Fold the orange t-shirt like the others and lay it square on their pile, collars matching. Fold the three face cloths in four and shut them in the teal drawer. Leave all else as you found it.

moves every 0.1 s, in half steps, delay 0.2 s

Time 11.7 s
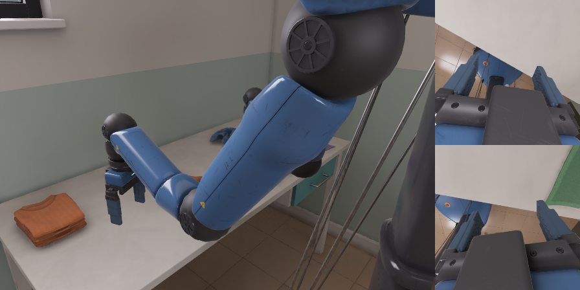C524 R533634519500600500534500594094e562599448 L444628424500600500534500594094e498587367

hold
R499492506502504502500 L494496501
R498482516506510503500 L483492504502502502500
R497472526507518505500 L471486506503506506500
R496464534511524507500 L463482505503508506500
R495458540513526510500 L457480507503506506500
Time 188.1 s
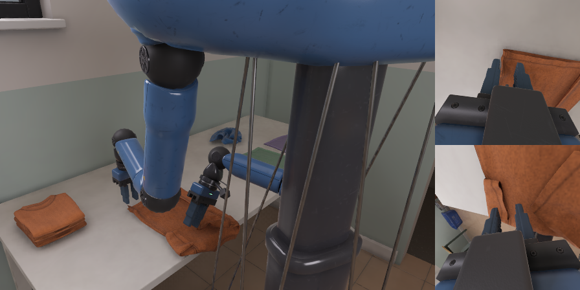C524 R481663456462582459557557560027e575615443 L426663490500600500568500573026e466611422

hold
hold
R500500498502494500500
R500500496506486503500
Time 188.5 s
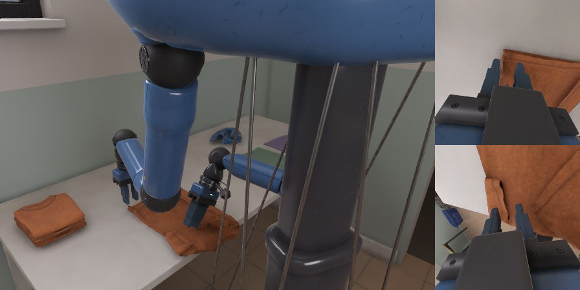C524 R481663456461582458556557560027e575615443 L426663490499600499568501573026e467611422

R501500494511478505500
R501500494513472508500
R499500494513470508500
R499500492513470506503
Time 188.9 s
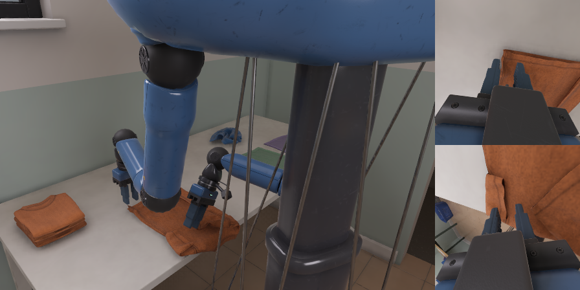C524 R481663455464584458546555570027e574615443 L426663490499600499568501573026e467611422

R501500492515470506500
R501500492515470508500
R499500490513470508500
R499500490513470508500 L500502500502498498503
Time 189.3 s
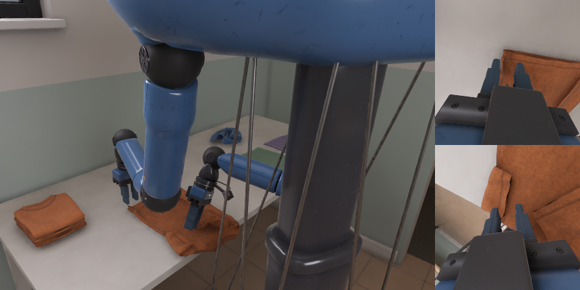C524 R481664453469586460525548584030e572615444 L426663490499600499568501573026e467611422

R501502492513470508500
R501502492515470506503 L500500498500500500500
R499500490515470506500
R499500490513472508500 L500500500
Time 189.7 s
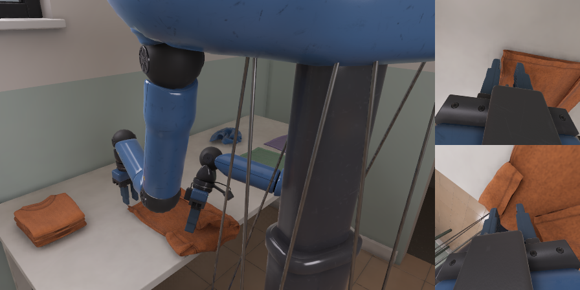C524 R481664451474589463501539592033e571615444 L426664490500600500568500574029e466611422

R499500490513472508500
R499500490513470508500 L500502500
R499500490513470508500
R499500492515470506503
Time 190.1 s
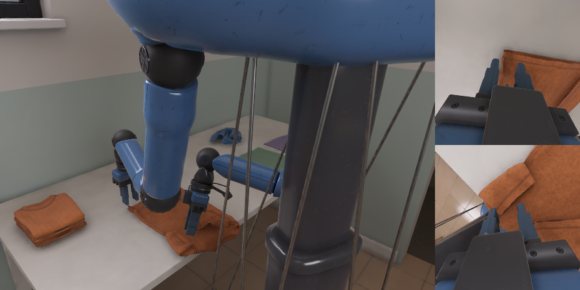C524 R481664449477592467478528593033e571615443 L426664490500600500568500573029e467612422

R499500490515470506500 L500500500
R499500490513470508500 L500502500
R498502488511470507500
R498504486511470507500 L502504500
